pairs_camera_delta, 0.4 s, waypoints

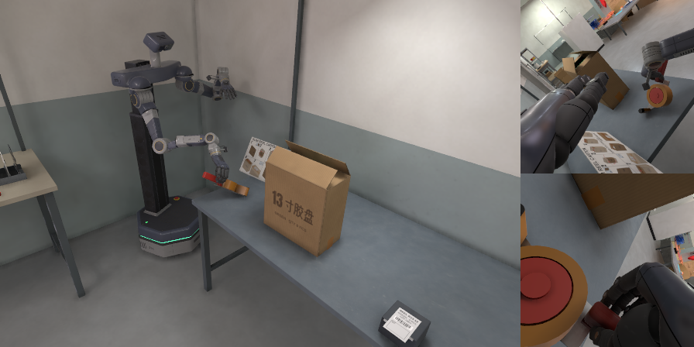R -225 40 1779, -25 96 10, 79 26 -56, 16, tips 18 31 124, 21 63 125, 4 60 124, -12 57 121, -27 60 109. L -221 -458 2087, 6 98 18, -28 -15 95, 30, tips 55 -103 75, 27 -143 96, 4 -153 102, -18 -144 98, -40 -123 86. Base. Camera 996, 2 -89 -46

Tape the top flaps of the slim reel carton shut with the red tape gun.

R: position x=+6 y=-33 z=-7 rotation rx=-10.6 ry=-20.9 rz=-6.5 grip=-15 thumb thumb_x=-4 thumb_y=+29 thumb_z=-12 index index_x=-1 index_y=-16 index_z=-6 middle middle_x=+0 middle_y=-5 middle_z=-2 ring ring_x=+0 ring_y=-1 ring_z=-1 little little_x=+0 little_y=+0 little_z=+0 | L: position x=+0 y=+0 z=+0 grip=-1 thumb thumb_x=+1 thumb_y=+0 thumb_z=+0 index index_x=+0 index_y=+0 index_z=+0 middle middle_x=+0 middle_y=+0 middle_z=+0 ring ring_x=+0 ring_y=+0 ring_z=+0 little little_x=+0 little_y=+0 little_z=+0 | base forward=+0 left=+0 turn_left=+0.0
